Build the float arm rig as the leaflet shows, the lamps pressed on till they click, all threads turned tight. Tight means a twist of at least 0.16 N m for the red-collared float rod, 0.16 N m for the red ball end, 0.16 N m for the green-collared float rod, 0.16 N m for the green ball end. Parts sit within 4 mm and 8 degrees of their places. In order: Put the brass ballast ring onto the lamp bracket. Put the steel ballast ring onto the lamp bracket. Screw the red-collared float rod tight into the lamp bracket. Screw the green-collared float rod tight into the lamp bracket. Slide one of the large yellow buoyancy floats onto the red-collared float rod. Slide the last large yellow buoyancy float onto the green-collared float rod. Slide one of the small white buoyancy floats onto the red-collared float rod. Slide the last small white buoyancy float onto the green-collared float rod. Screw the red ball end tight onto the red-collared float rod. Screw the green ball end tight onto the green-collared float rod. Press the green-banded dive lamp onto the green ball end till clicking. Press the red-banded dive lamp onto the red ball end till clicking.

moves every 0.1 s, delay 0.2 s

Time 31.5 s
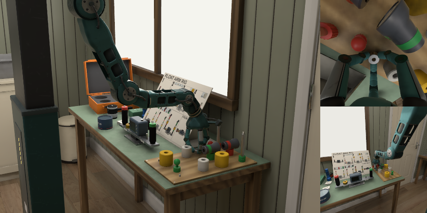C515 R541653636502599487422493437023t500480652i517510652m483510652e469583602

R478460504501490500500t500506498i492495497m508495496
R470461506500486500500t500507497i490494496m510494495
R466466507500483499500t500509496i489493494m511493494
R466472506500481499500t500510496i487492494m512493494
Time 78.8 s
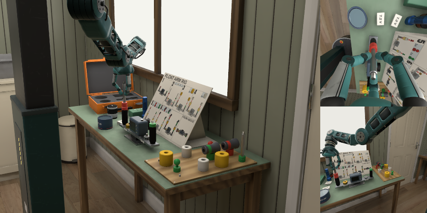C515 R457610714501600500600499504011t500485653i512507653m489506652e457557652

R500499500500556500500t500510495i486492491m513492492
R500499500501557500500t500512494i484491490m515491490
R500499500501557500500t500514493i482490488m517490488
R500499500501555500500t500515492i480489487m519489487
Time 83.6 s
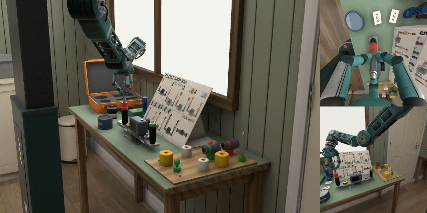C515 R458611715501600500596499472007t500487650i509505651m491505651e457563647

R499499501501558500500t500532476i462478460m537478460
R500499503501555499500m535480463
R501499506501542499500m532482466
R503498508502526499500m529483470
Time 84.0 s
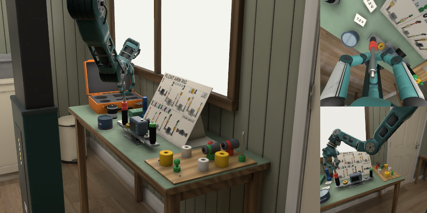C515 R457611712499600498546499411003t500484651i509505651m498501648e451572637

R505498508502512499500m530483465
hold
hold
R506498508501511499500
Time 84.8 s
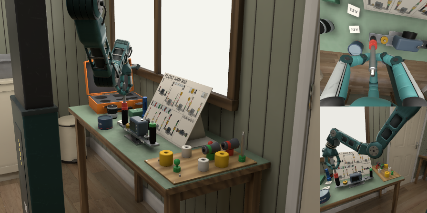C515 R455611713499600499507499400000t500486650i508505650m500500647e448575635

R509498507
Rt500525484i469482472m523486476
R509498507501499499500t500509496i488493493m509495494
R509498507501497499500t500499500i500500501m499500500
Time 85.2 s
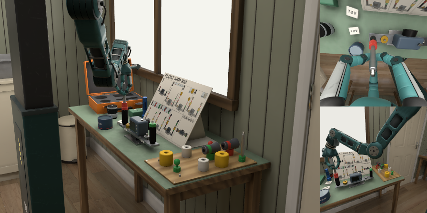C515 R455611713499600499505499400000t500486650i509505650m500500647e447575635

R509498507501488499500t500499500i501500500
R509499506501477499500t500499499m500500499
R507500505500462499500
R504501503500449499500
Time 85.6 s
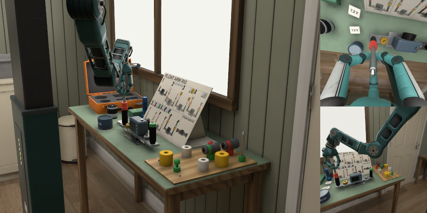C515 R456610713500600499522500402010t500483651i512507652m493504650e449574636

R503501502500443500500i498499498m507496496
R502500503500442500500t500501500i497499498m509495495
R502500503501442500500m509495494
R501500503501443501500i494496497m506497497
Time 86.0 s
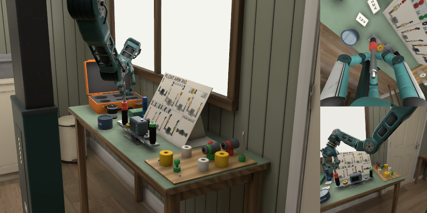C515 R457610714501600499583498445010t500483650i512507651m492504650e455567643

R500499503500453501500t500516492i477487484m521488485
R499499503500466501500t500528482i465479468m533481469
R497499502500486501500t500532477i462478461m536479461
R497498502500507500500i463479463m535480463
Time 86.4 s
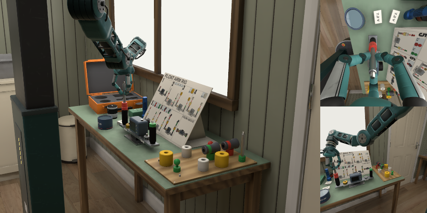C515 R458611714501600500600499507006t500484650i509505650m494503649e458557652

R497498502501529500500m534480464
R497498503501546500500
R497498503501555500500m533480464
R497498504501557500500
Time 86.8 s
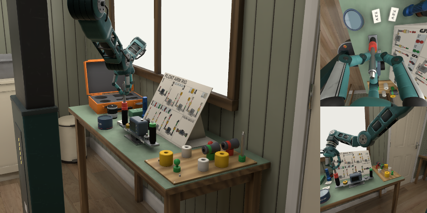C515 R458611713501600499596499472004t500484650i509505650m496502648e457563646

R498498507502556500500i465479464m529482468
R500498509502554499500i466479464m528483469
R502498510502541499500t500530479i466479464m530483466
R506497510502526499500t500528480i463479462m530483466
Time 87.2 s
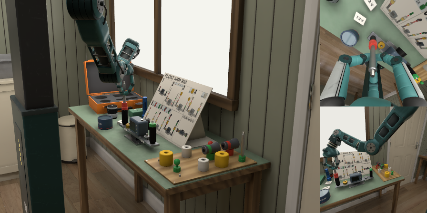C515 R456611712500600498546498411000t500487648i508505649m500500647e451573637

R508497509502513499500
hold
Rt500527481
hold
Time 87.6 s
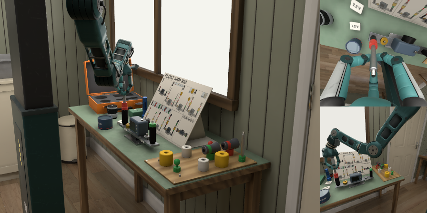C515 R455611712499600498524498403000t500489648i509505650m500500647e449574635

R510497508502502499500m530483466
R510497508502511498500
R510497508502518498500
R510497508501513498500t500520488i470483475m522488479
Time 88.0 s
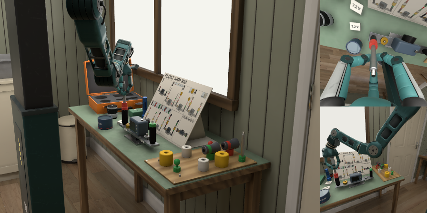C515 R455611712499600498518498402000t500489648i509505650m500500647e448574635

R511497507501503499500t500505498i490494493m502499497
R511497507501490499500t500493504i506503502m486508505
R511498507502477498500t500492504i508505503m484509506
R510498506502462498500t500491504i508505503
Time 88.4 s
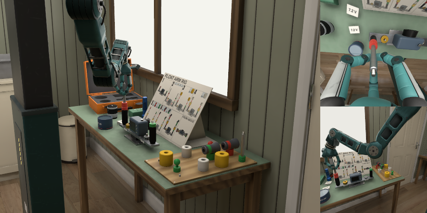C515 R455611713498600498509498400000t500488649i510506650m499501647e448574635

R506500504500449500500t500495502i506504502
R502501501499444500500t500499500i502501500
R499499500500443500500t500501499i499500499
R498499499500443500500t500502499
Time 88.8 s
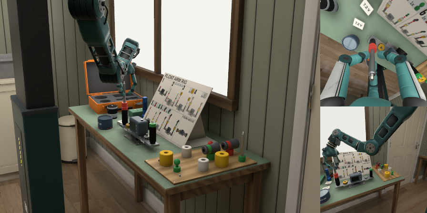C515 R458611715501600499564499423024t500479653i518510653m484509653e452571638

R499499500500444501500t500504500i497498500m503498500
R500500501500455501500t500505500i496498500m505497500
R501500501500468501500t500505500i496498500
R501500500500489500500t500505500i496497500m505497500
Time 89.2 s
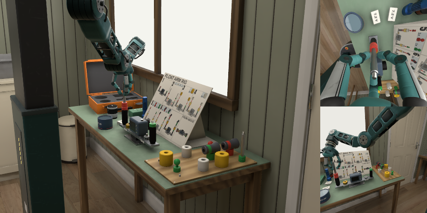C515 R457610714501600500600499500018t500483653i516509653m486508653e457559651

R500499500500509500500t500505500i496498500m504498500
R500500500500532499500t500500499i496498500m501499499
R501500500500548499500t500508496i491495495m511494494
R501500500500555500500t500521488i475486482m526485480
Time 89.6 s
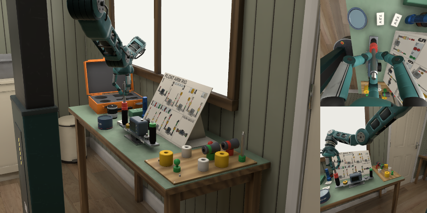C515 R457610714501600500600499491011t500486653i512507653m488507654e457560650

R500500500501557500500t500532479i465480467m537479466
R500499500501557500500t500528482i470482474m532482473
R500499500501554500500t500529481i470482474m533481472
R501499501501541500500t500532477i466480468m535480467
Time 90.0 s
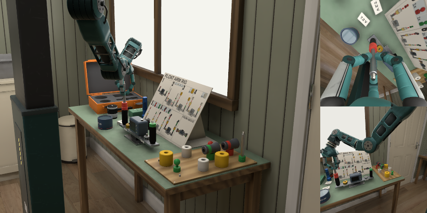C515 R457611714501600499562499422007t500487652i510506651m491505652e453571639

R502499502501526500500t500535474i463478463m536479463
R503499502500512500500i462477462m535479464
Rt500535474i461477461m536479463
R503499502500501499500i461477460m536478462
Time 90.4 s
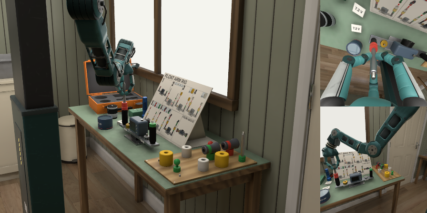C515 R457611714499600500525500403006t500487652i511506651m493504651e450574636

R503499502500501499500t500535473i461476459
Ri461476460
R503499502500503499500i461476460
R503499502500511500500t500536473i461476459m537478461
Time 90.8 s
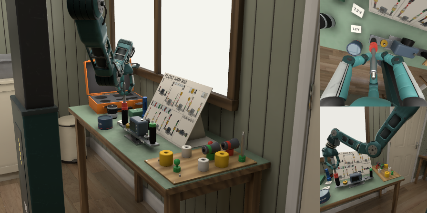C515 R457611714500600500525500403006t500487652i511506651m493504651e449574636

R503498502500519500500i460476458
R503498502500515499500t500536472i460475458
R504499502500507499500i461475458m535479462
Rt500536473i461475459m535479463
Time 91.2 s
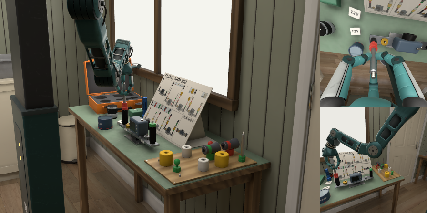C515 R456611714500600500507500400006t500487652i511507652m494504651e448574635

Ri461475459
Rt500528481i467479471m528483474
Rt500510495i487492493m511493493
R505497501t500499500i500500501m499500500
R505487501t500499500i501500500
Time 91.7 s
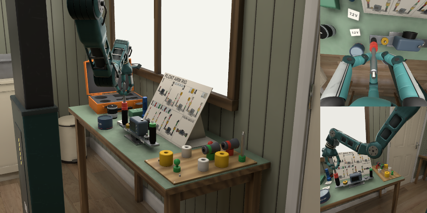C515 R456611714500600500506500400007t500487652i512507652m494504651e448574635

R504476501t500501499i499499499
R503466500499501500500t500501499i500500499
R505460498500501500500t500497500i503502500m502499498
R515462495501502499500t500492500i506503501m495503498
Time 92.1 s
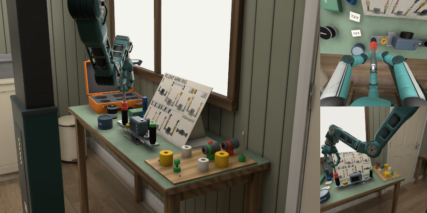C515 R458602714500600500504500400012t500485652i512507652m488507653e448572638

R528468490502505499500t500492500m494503498
R539476485503508498500t500496500
R545480481505509498500m496502501
R547485478505510498500t500501500
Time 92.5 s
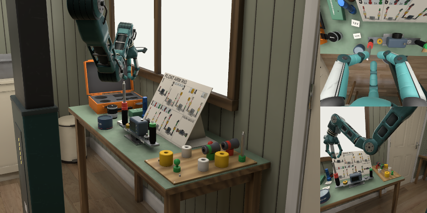C515 R468588711502600504497504400025t500477652i517510653m483510651e453571639

R547488476504511498500
R547491475504511497500
R547493475504511497500
R547495474503511498500
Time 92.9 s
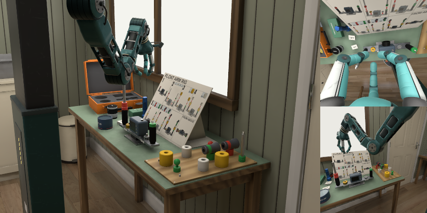C515 R488583701506599511481512402026t500478652i518510653m481511652e461573634

R547496473502511498500
R546497472502511498500
R546498472502512498500
R545499471501512498500
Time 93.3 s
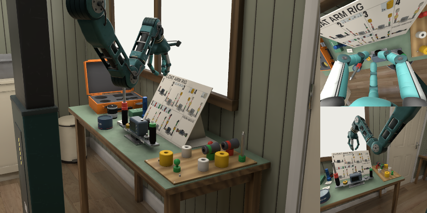C515 R508581689511598514466517407026t500478652i518510653m481511652e469574627

R545501471500511498500
R545502470499511499500
R545503470499511500500
R544504469499511500500
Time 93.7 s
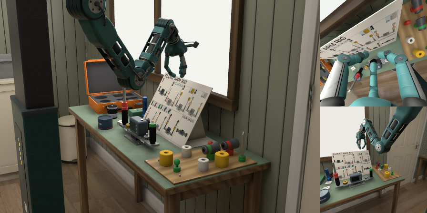C515 R527581677515598513451518415026t500478652i518510653m481511652e476574622

R543506468499511500500
R543507467499510501500
R542508467498510502500
R540510466498510502500
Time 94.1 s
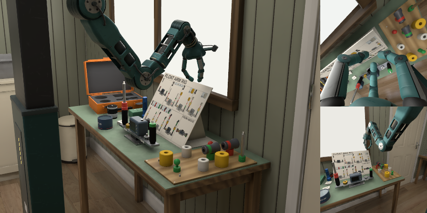C515 R544583665515598509440517422026t500478652i518510653m481511652e482572618

R539511465498510502500
R538512463499510503500
R536513462498509503500
R535515461498509503500
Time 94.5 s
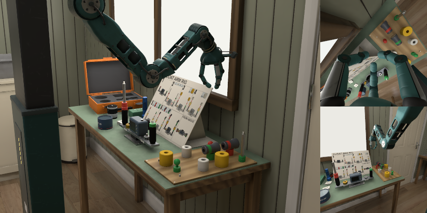C515 R563588648511599505427512433026t500478652i518510653m481511652e492568610

R533516461498509504500
R530519460499509504500
R527522460499509504500
R523528461499508504500
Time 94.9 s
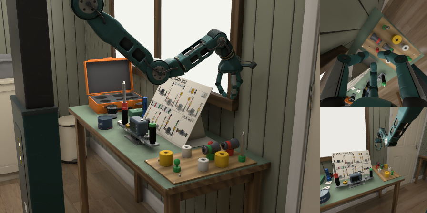C515 R576595631505600501418505443026t500478652i518510653m481511652e500563604

R519531465499507504500
R512530475499505502500
R506526486500503501500
R502516495500501500500
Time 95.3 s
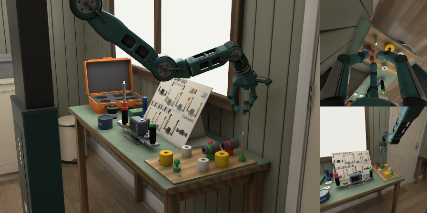C515 R584608616499600500413499451026t500478652i518510653m481511652e505559597

R500505499
hold
hold
hold
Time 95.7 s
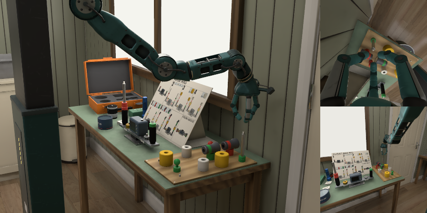C515 R585612615499600500412499452026t500478652i518510653m481511652e505559597

R500505500e500506500
R500513500e500514500
R500520500e500520500
R500520500e500520500
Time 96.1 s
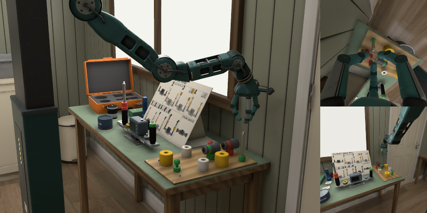C515 R585615615499600500412499452026t500478652i518510653m481511652e504562597

R500514500e500515500
R500506500
hold
hold
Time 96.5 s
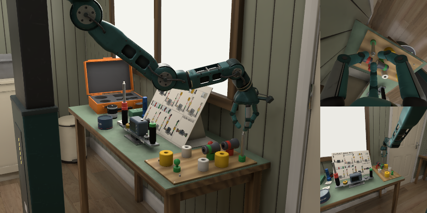C515 R585621615499600500412499452026t500478652i518510653m481511652e504568597

hold
R500502501
R499509501
R498517501500500499500
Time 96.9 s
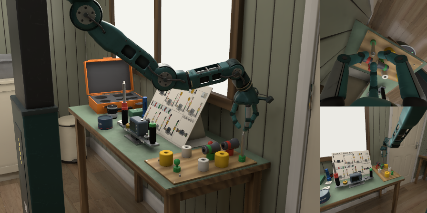C515 R585621615499600500412499452026t500478652i518510653m481511652e504568597

R498526501
R499532501
R500529501
R500523500
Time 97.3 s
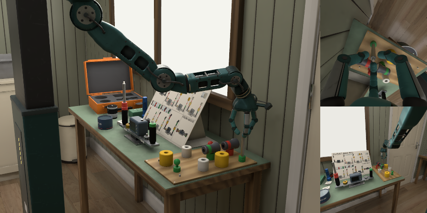C515 R584631615500600500412500452026t500478652i518510653m481511652e504569597

R500516500
R500511500
R500506500
R500504500
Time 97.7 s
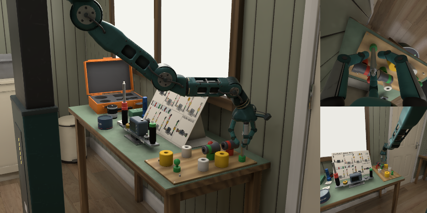C515 R584639615500600500412500452026t500478652i518510653m481511652e505568597

hold
hold
hold
Rt500504500i495497499m504498500
hold
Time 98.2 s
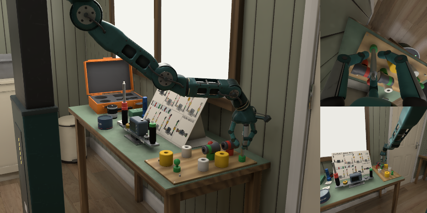C515 R584640615500600500412500452026t500478652i518510653m481511652e505568597

Rt500504500i495497500m504498500
Rt500504500i496498500m504498500
Rt500504500i496498500m504498500
Rt500504500i495497500m504498500
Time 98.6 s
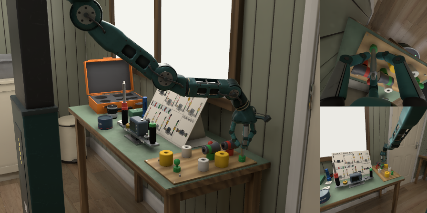C515 R584640615500600500412500452016t500483652i513507653m485508652e505568597

Ri499500500m504497500
Rt500501499i498499499m501499499
Rt500504498i494497496m505497497
Rt500507497i490494495m508496495
Rt500506497i491495495
hold
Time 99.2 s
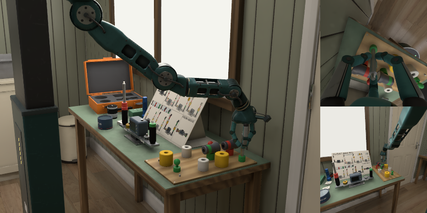C515 R584640615500600500412500452010t500486652i511506652m488507652e505568597

hold
R500498500
R500493500e500494500
R500486500e500486500
R500479500e500480500
